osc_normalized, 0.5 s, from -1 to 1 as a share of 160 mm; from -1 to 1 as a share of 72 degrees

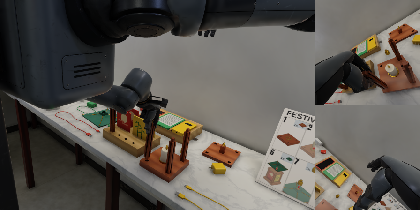R 552 -119 501, 0 0 -100, 100 0 0, 96, tips 17 -13 122, 29 106 123, 6 107 125, -18 107 121. L 407 -56 162, 2 2 -100, -98 -20 -2, 6, tips 16 -32 123, 25 -59 125, 6 -50 123, -14 -43 56. Base. Camera -208 -432 537, 81 47 -36, 53 -84 10

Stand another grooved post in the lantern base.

[0.000, 0.000, 0.000, 0.000, 0.000, 0.000, -1.00, 0.000, 0.000, 0.000, 0.000, 0.000, 0.000, 0.000, 0.000, 0.000, 0.000, 0.000, 0.000, 0.004, 0.010, -0.003, -0.006, -0.015, 0.000, 1.00, 0.000, 0.000, 0.000, 0.000, 0.000, 0.000, 0.000, 0.000, 0.000, 0.000, 0.000, 0.000, 0.000, 0.000, 0.000]
